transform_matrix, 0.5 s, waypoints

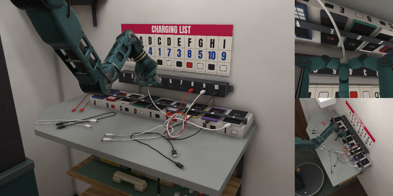R 644 93 158, 57 20 -79, 7 95 30, 9, tips 0 -16 136, 16 9 136, 3 -2 129. Base. Camera -311 -579 491, 76 56 -33, 58 -81 -3
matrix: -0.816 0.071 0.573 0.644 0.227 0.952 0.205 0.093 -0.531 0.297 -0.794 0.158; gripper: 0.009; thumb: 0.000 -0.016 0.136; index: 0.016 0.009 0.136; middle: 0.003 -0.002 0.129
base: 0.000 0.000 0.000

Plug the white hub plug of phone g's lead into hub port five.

matrix: -0.692 0.320 0.647 0.691 0.449 0.893 0.038 0.089 -0.565 0.316 -0.762 0.145; gripper: 0.000; thumb: 0.000 -0.008 0.131; index: 0.004 0.003 0.128; middle: 0.004 -0.002 0.129
